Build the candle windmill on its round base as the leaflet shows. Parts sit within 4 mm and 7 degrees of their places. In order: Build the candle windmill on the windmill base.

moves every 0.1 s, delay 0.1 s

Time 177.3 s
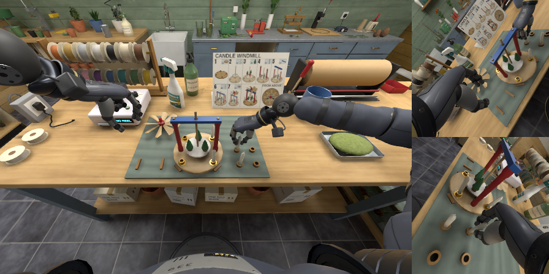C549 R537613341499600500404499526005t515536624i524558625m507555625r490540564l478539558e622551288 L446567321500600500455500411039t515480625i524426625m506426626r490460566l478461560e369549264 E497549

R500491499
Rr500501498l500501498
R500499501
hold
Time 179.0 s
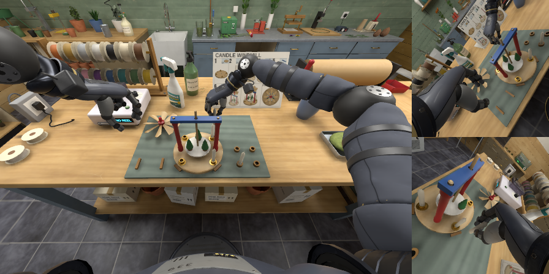C549 R509597365499600498400498494003t515536624i524557626m506554625r490543556l478542551e587549313 L447566321499600500455500411039t515480625i524426625m506426626r490460566l478461560e369548264 E497549

R451507485500488501500e461505510
R453510481500489501500e463507508
R457510481500490500500e466507505
R469511485500492500500e475507503
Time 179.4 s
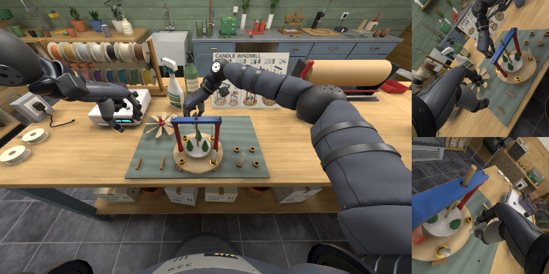C549 R487601359498600498403498474003t515536624i524557626m506554625r490543556l478542551e569551318 L447567321500600500455500411039t515480625i524426625m506426626r490460566l478461560e370549264 E497549

R482510490500495501500
R493510495
R499507499
R500505501
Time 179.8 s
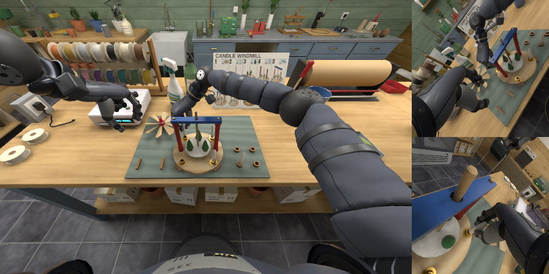C549 R477606355499600497406498466003t515536624i524557626m506554625r490543556l478542551e561554319 L447567321500600500455500411039t515480625i524426625m506426626r490460566l478461560e370549264 E497549

R500503500
hold
hold
hold
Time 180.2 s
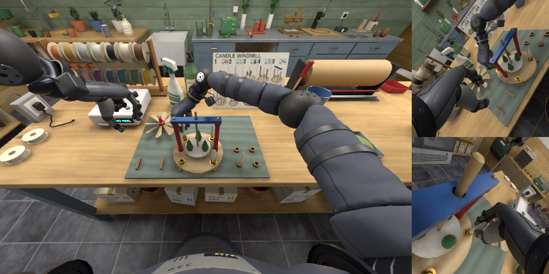C549 R477607355498600497406497466003t515536624i524557626m506554625r490543556l478542551e561555319 L447567321500600500455500411039t515480625i524426625m506426626r490460566l478461560e370549264 E497549

hold
hold
hold
R501499500
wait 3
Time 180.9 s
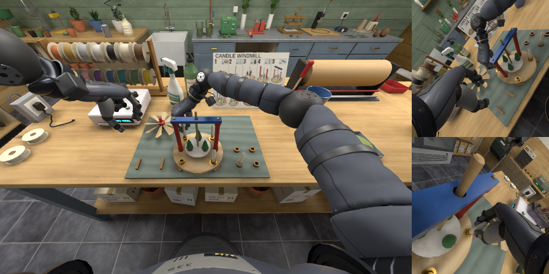C549 R477607355498600497406497466003t515536624i524557626m506554625r490543556l478542551e561555319 L446567321500600500455500411039t515480625i524426625m506426626r490460566l478461560e369549264 E497549

hold
R499501500499500499500
R499501500498500499500
R499501500i498493497m500497499
R500502501499500500500
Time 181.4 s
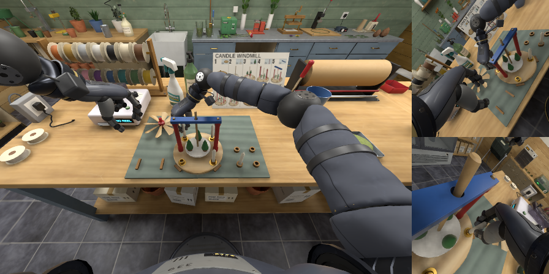C549 R477607355499600496406498466003t515536624i524557626m506554625r490543556l478542551e560555319 L446567321500600500455500411039t515480625i524426625m506426626r490460566l478461560e369549264 E497549

R500505501
R500507500
R500509500
R501510500
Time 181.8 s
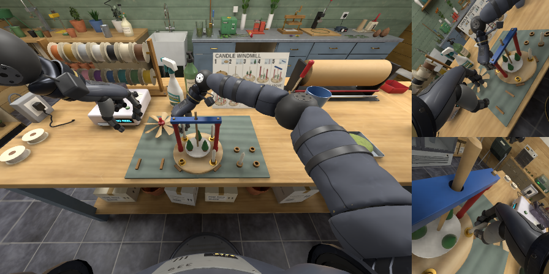C549 R477609355499600495406497466004t515536624i524557625m507554625r490543556l478542551e559557319 L446567321500600500455500411039t515480625i524426625m506426626r490460566l478461560e369549264 E497549

R501510500
R501508500
R500506500
hold
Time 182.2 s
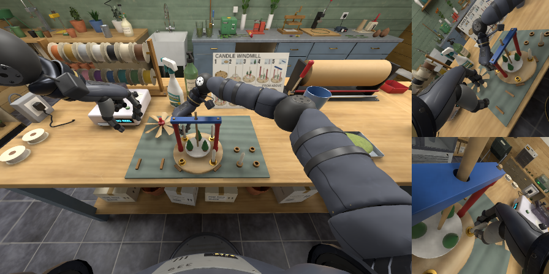C549 R477612355499600495406497466003t515536624i524557625m507554625r490543556l478542551e559559319 L447567321500600500455500411039t515480625i524426625m506426626r490460566l478461560e369549264 E497549

hold
R500502500t500508497i499495498m500498499 Lt500496500i500504500m500504500
R500500500t500503500i500498500m500499500 L502500500t500495499i500502500m500503499
Rt500499500i500501500m500501500 L512499500t500497500i500503500m500503500
R500499500t500498500i500502500m500502500 L524499499t500496499m500502499
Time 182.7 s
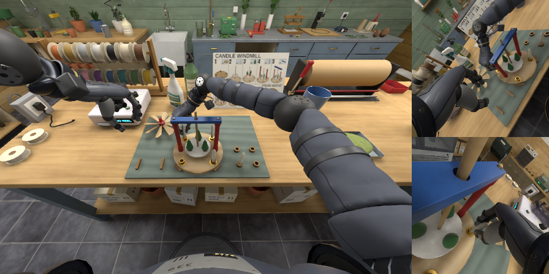C549 R477612355499600495406497466004t515536624i524557625m507554625r490543556l478542551e559559319 L447567321500600500455500411033t515477625i524429625m506429626r490460566l478461560e370549265 E497549

R500489500t500497500i500503500m500504500 L538500499t500492498i499504499m500504499r500500498l501499498
R500476500t500496500i500504500m500505500e502483500 L549500499t500501500i500501500m500501500r500500501l501500500
R501465500t500489500i500512500m500515500r500498503l501498504 L553501499r500500501
R503461500501502500500t500484500i500517500m500519500r500499503l500499503 L553503499r500500501
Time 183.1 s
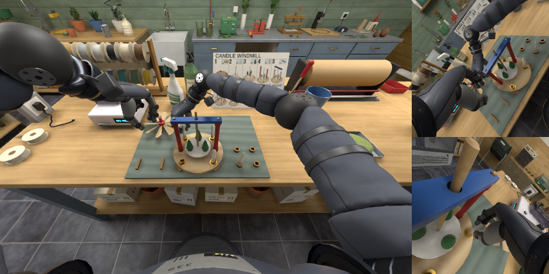C549 R477607355499600495406497466011t515533625i524560625m507557625r490543556l478542551e559555319 L462567321500600500455500411025t515471623i523432625m506432625r490460565l479461559e378546279 E497549

R512467501501507500500m500516500r500498507l501498506 L553505500m500499500e540488539
R525475502501512500500i500507500r500499504 L553507500
R538478503501514500500l501500502 L553509499501499500500
R547478504500515500500r500500502l500500502e549483488 L553511499
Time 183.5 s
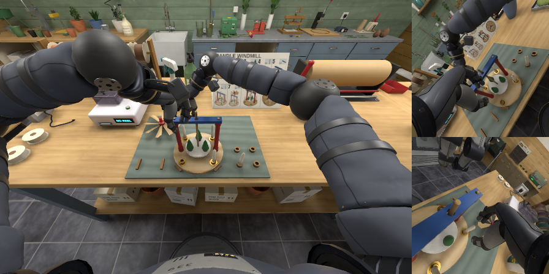C549 R482593356499600496403498476043t515518625i524576625m507576625r490541562l478539556e568547318 L486569321499600500455499411031t515476624i524431625m506430625r490460566l479461560e396541297 E497549

R550479503500516500500r500500502e550482484 L552513499
R550480502501516499500r500500502l501499503e548485481 L549516499500499499500
R549481501501516499500r500500502l501500501e545486478 L548519500
R549482500500517499500l501500501 L547522501
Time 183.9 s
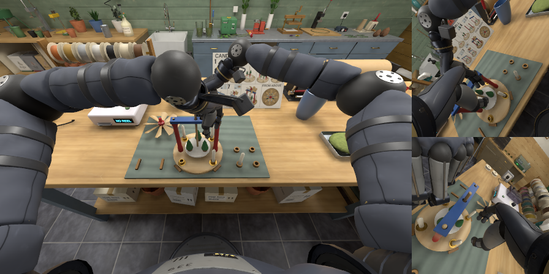C549 R503583357498600498400498500045t515516625i524577625m507577625r490541564l478539558e589540312 L508575320499600500456500410031t515476624i524431625m506430625r490460566l479461560e417540308 E497549

R550483499500517499500 L546525502
R551483499501517499500r500499501 L544528502
R551484499501516499500e534492471 L537533502
R550484499500514499500e530493471 L529536502
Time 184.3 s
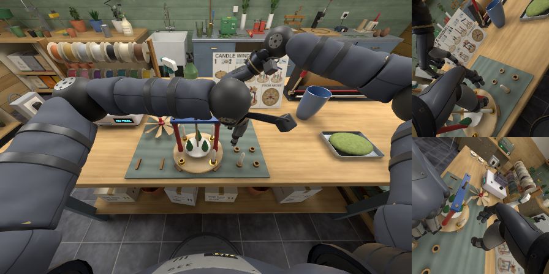C549 R525576357499600499403499526045t515516625i524577625m507577625r490541566l479539559e607536300 L528586321499600500456500410031t515476624i524431625m506430625r490460566l479461560e438545313 E497549

R549484499500512499500e526497473 L517530502500499499500
R547485499500509499500e522500476 L506522501
R536489499500505499500 L501513500
R523493499500503499500 L500506500501500500500
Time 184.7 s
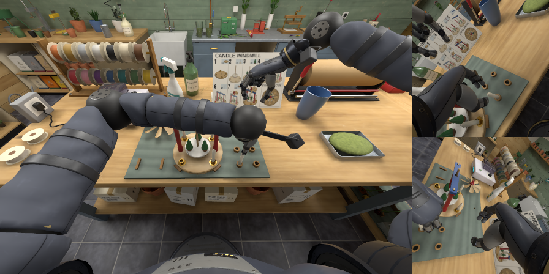C549 R548569356500600500410500543045t515516625i524577625m507577625r490540566l479539559e619535288 L537599322500600500457500410031t515476624i524431625m506430625r490460566l479461560e446552314 E497549

R512496500
R506498500
hold
hold
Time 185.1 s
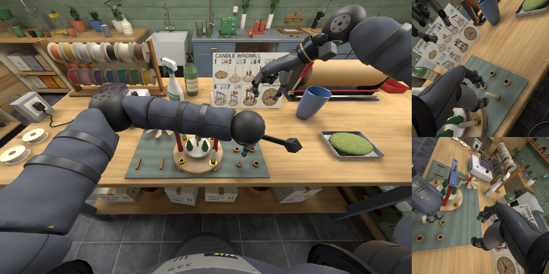C549 R555567356500600500411500546045t515516625i524577625m507577625r490540566l479539559e622535285 L537601322500600500457500410031t515476624i524431625m506430625r490460566l479461560e446553314 E497549

hold
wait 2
R499500501
hold
hold
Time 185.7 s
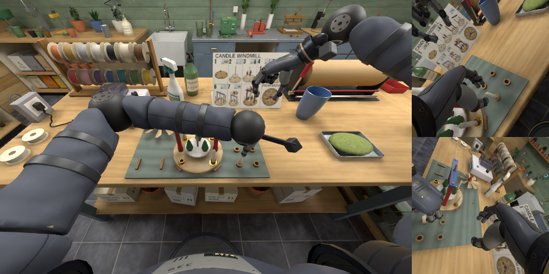C549 R555567356501600500411500545045t515516625i524577625m507577625r490540566l479539559e622535285 L537600322500600500457500410031t515476624i524431625m506430625r490460566l479461560e446553314 E497549

hold
L499511499t500495500i500505500m500505500
L498523499499500500500e497511500
L498529499t500495500i500505500m500505500e497512500
L499529500t500496500i500505500m500505500
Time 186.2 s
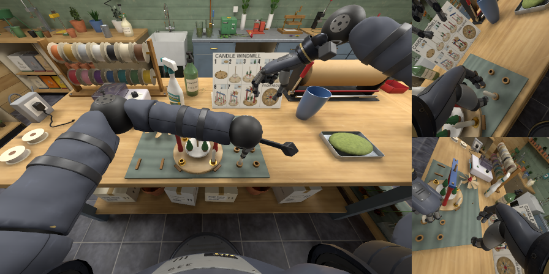C549 R555567356500600500411500545045t515516625i524577625m507577625r490540566l479539559e622535285 L537606322500600500457500410024t515473624i524434625m506434625r490460566l479461560e446555314 E497549

L500523500t500496500i500505500m500505500
L500514500t499496500i500505500m500505500
R500499499 L500507499t499496500i500505500m500505500
Lt500496500i500505500m500505500
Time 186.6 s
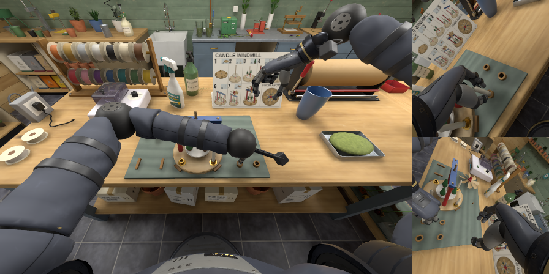C549 R555567356501600500411500545045t515516625i524577625m507577625r490540566l479539559e622535285 L537615322500600499457499410014t515468624i524440625m506440625r490460566l479461560e446560313 E497549

Lt500496500i500505500m500505500
Lt500495500i500506500m500505500
Lt500499500i500503500m500501500
L500499500t501495498i499502498m500502498r500500499l500500499
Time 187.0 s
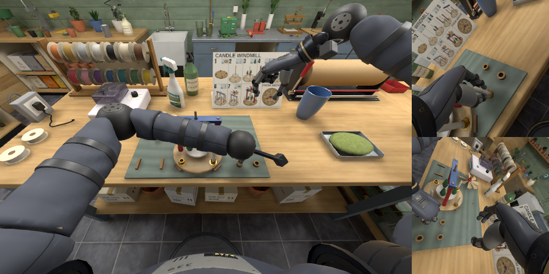C549 R555566356501600500411500545045t515516625i524577625m507577625r490540566l479539559e622535285 L537615322500600500457500410006t515466625i524445626m506444626r490460566l479461560e446560313 E497549

L500495500t501494498i499501499r500500497l500500498
L500490500t501492498i499503499m500504499l500500497
L499487500r500500497
L499487500
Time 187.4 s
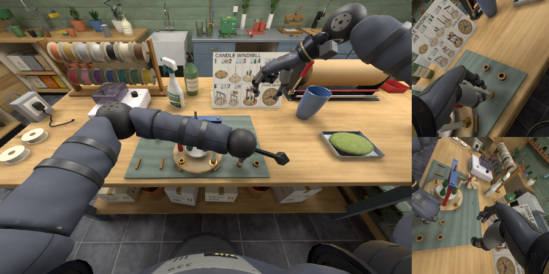C549 R555566356501600500411500545045t515516625i524577625m507577625r490540566l479539559e622535285 L537613321500600500457500410005t515465624i524445626m507444625r490460564l479461558e446559313 E497549

L500491500m499505498r500499498l500499498
L500496500
hold
hold
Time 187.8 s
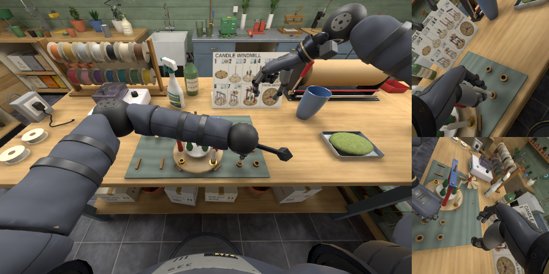C549 R555566356501600500411500545045t515516625i524577625m507577625r490540566l479539559e622535285 L537609322500600500457500410005t515465625i524445626m506445626r490459561l479460556e446557314 E497549

L497491498500496500500t500492498i499505499
L491482496501492500500t501487496i498507498m500506497r500499498l500499499
L480474493501488500500t501486496m500507497r500500497l500499498e493484501
Re500498500 L469471490500485500500r500500497e485481500
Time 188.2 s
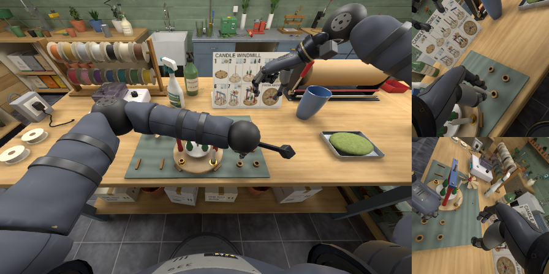C549 R555566356500600500411500545045t515516625i524577625m507577625r490540566l479539559e622535285 L535606321500600500463500407004t515465625i524446626m506445626r490459561l478460555e446555314 E497549

L461472488500484500500r500499497l500499498e479482499
L457476488500485501500i499507497m499508496l500499498e477477497
L454482489500484501500e472470495
L453488490500483501500e472463491
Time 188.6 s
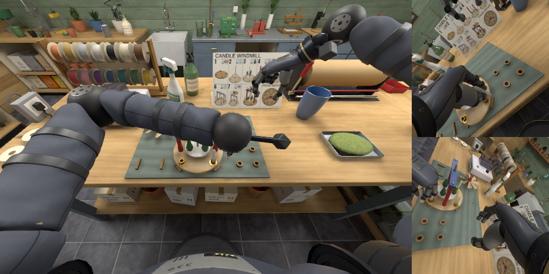C549 R555567356501600500411500545045t515516625i524577625m507577625r490540566l479539559e622535285 L519594316500600501485501401004t515464625i524446626m506445626r490458557l478458552e437547313 E497549

L452496493500483501500i498506498r499499499l500500499e471463488
L452503497500482501500e471475488
L454511503499482501500e472483488
L457516509499483501500e474492489
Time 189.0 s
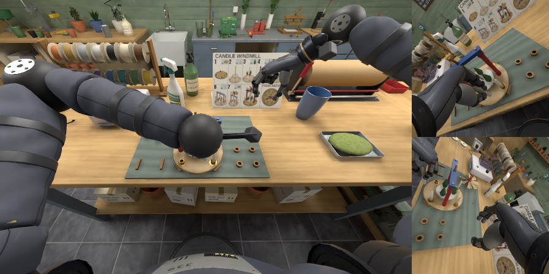C549 R555567356500600500411500545045t515516625i524577625m507577625r490540566l479539559e622535285 L498592313500600502511502401003t515464625i524447626m506445626r490457556l478458551e424534309 E497549

L460519516500483501500
L464522519500484501500
L475521515500488501500
L486518509500493500500
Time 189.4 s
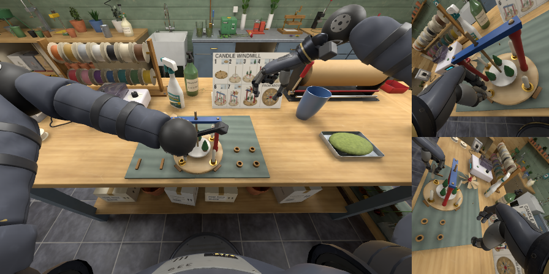C549 R555567356500600500411500545045t515516625i524577625m507577625r490540566l479539559e622535285 L481600319499600501535501407003t515464625i524447626m506445626r490457556l478458551e412535305 E497549

L495512505500497500500
L499508501
hold
L500502499
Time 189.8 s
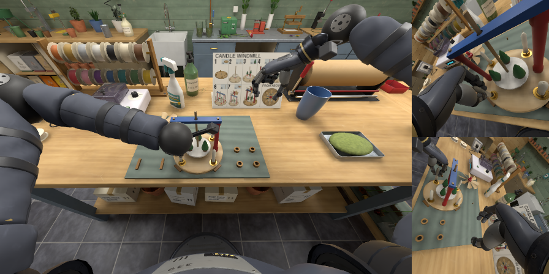C549 R555567356501600500411500545045t515516625i524577625m507577625r490540566l479539559e622535285 L477606322498600500542501409003t515464625i524447626m506445626r490457556l478458551e410539305 E497549

hold
hold
hold
L500500500501500499500
L500500501501500497500
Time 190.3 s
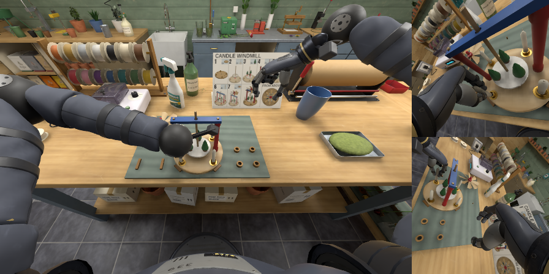C549 R555567356501600500411500545045t515516625i524577625m507577625r490540566l479539559e622535285 L477607322498600500541501409003t515464625i524447626m506445626r490457556l478458551e411539305 E497549

L499500501501500496500
L498500500501500497500
L499502500501500498500
L500505500
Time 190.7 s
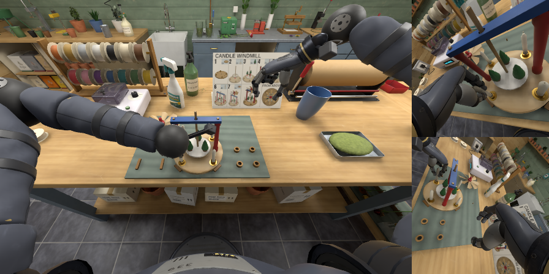C549 R555567356501600500411500545045t515516625i524577625m507577625r490540566l479539559e622535285 L477607322503600502541501409003t515464625i524447626m506445626r490457556l478458551e408540304 E497549

L500507500
L500509500t500487496
L500510500e503503502
L500510500
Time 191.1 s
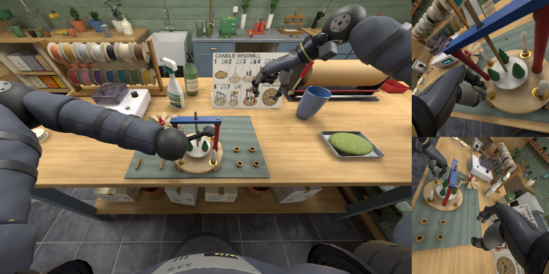C549 R555567356501600500411500545045t515516625i524577625m507577625r490540566l479539559e622535285 L477609322504600503541501409003t515464625i524447626m506445626r490457556l478458551e408542304 E497549

L500508500
hold
L500504500
hold
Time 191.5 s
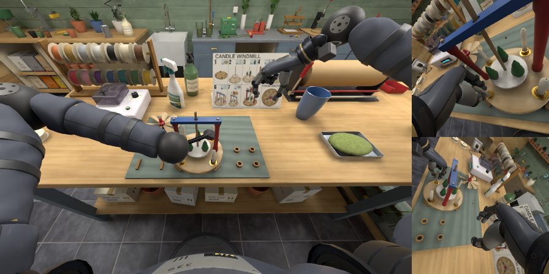C549 R555567356501600500411500545045t515516625i524577625m507577625r490540566l479539559e622535285 L477612322504600503541501409003t515464625i524447626m505445626r490457556l478458551e408543305 E497549

hold
L500501500t500494498i499503499m500504499
L500500500500500500500t500501500i500501500m500501500
Lt500502500i500499500m500499500
L501498500t500502500i500497500m500497500
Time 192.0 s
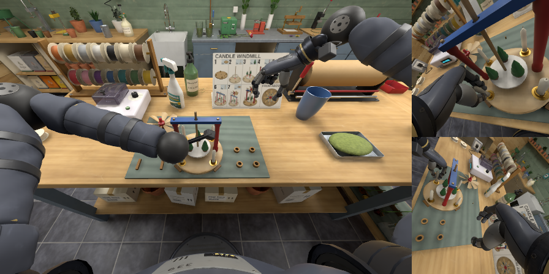C549 R555567356501600500411500545045t515516625i524577625m507577625r490540566l479539559e622535285 L477612322504600503541501409005t515466625i524446626m505445626r490457556l478458551e409543305 E497549

L501488500t500503500i500495500m500496500
L500475500t500507499i501489499m500492499r500501502l500501501
L499461500t500512499i500484499m500486499r500500504l501502505e496476492
L499451500t500509500i499488500m500488500r500501505l501501503e496469489
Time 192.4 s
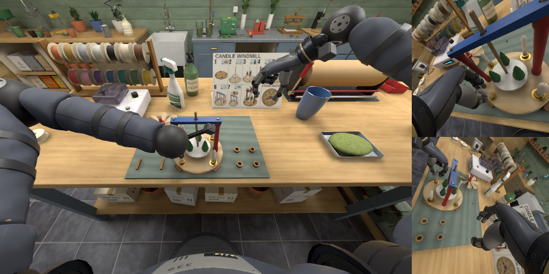C549 R555567356501600500411500545045t515516625i524577625m507577625r490540566l479539559e622535285 L477604322504600503542501409017t515471624i525439625m505439625r490458557l478459552e408540304 E497549

L498447501t500505500i499493500m501493500r500501503l501501506
L495448504r501503504l501501504
L489454508500502501500
L484462513500503501500r500501503l500500502
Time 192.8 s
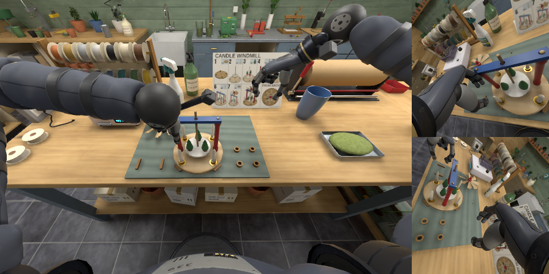C549 R555567356500600500411500545045t515516625i524577625m507577625r490540566l479539559e622535285 L476581324504600503541502409033t514478624i524429625m506429625r490460563l479461558e404527298 E497549

L479476519500504500500r500500502l500500501
L476489524499505500500l500500501
L473503532499505501500r500500502e478510487
L473514539500506501500
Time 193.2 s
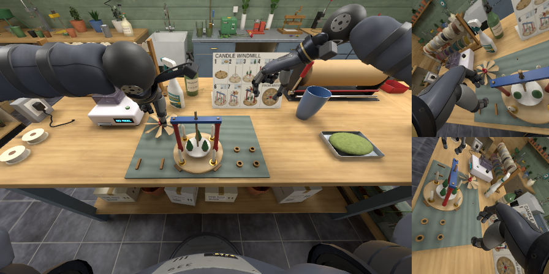C549 R555567356501600500411500545045t515516625i524577625m507577625r490540566l479539559e622535285 L466572333503600502535501406034t514478624i524429625m506429625r490460565l479461559e395526291 E497549

L476522541500506501500
L479527541500505500500
L482530541501504500500
L483533541501504501500e500517505
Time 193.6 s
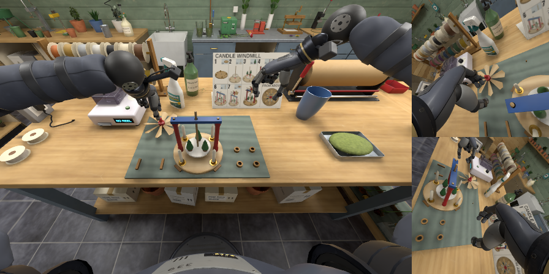C549 R555567356501600500411500545045t515516625i524577625m507577625r490540566l479539559e622535285 L456582351502600501527500404034t514478624i524429625m506429625r490460566l479461559e389534289 E497549

L485534540501504501500e502515506
L486535539500505500500
L486536537500506500500
L487535534501507501500
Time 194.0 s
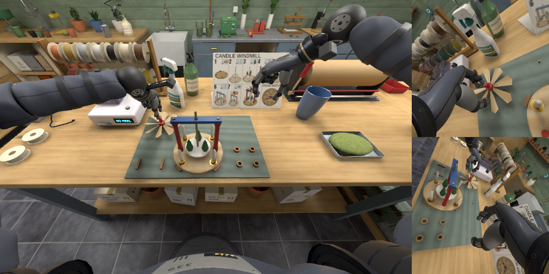C549 R555567356501600500411500545045t515516625i524577625m507577625r490540566l479539559e622535285 L449597368501600500520500402034t514478624i524429625m506429625r490460566l479461559e390541292 E497549

L492527523501507501500
L497516512501507501500
L500507505501505500500
L501503501500502500500
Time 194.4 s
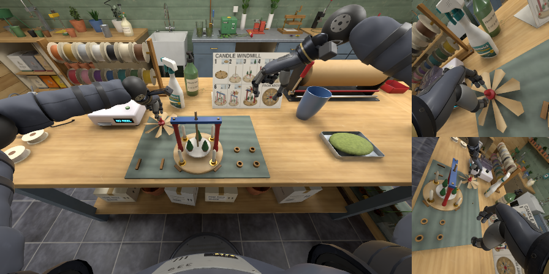C549 R555567356501600500411501545045t515516625i524577625m507577625r490540566l479539559e622535285 L445607377500600500510501400034t514478624i524429625m506429625r490460566l479461559e392548294 E497549

hold
hold
hold
L500505499500501500500t501495500i500505500m500505500
L500510498
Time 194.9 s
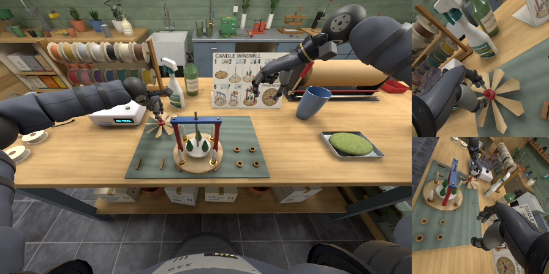C549 R555567356501600500411500545045t515516625i524577625m507577625r490540566l479539559e622535285 L446607377500600500509500400034t514478624i524429625m506429625r490460566l479461559e392548294 E497549

L500512499i500505500m500505500e500502500
L500512500t500496500i500505500m500505500
L500510500t500496500i500505500m500505500
L500507499i500505500m500505500
